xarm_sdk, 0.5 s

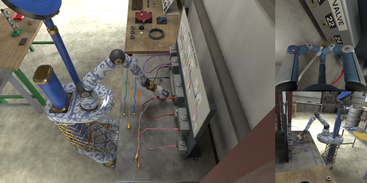R 640 107 70, 67 0 -75, 38 -86 34, 9, tips 0 -14 133, 9 5 129, -9 10 133. Base. Camera 475 -745 1305, -4 59 -81, 100 3 -3
arm.set_servo_cartesian([640.4, 106.8, 69.9, 155.7, -35.1, 38.5])
arm.set_gripper_position(54)
arm.move_thumb(0.0, -13.7, 132.6)
arm.move_index(9.1, 5.0, 128.7)
arm.move_middle(-8.7, 10.3, 132.7)
base.move(0.0, 0.0, 0.0)

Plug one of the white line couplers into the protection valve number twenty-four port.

arm.set_servo_cartesian([647.4, 106.0, 72.7, 156.4, -34.3, 33.8])
arm.set_gripper_position(0)
arm.move_thumb(0.0, -8.3, 129.3)
arm.move_index(9.2, 4.0, 128.7)
arm.move_middle(-5.6, 3.2, 128.6)
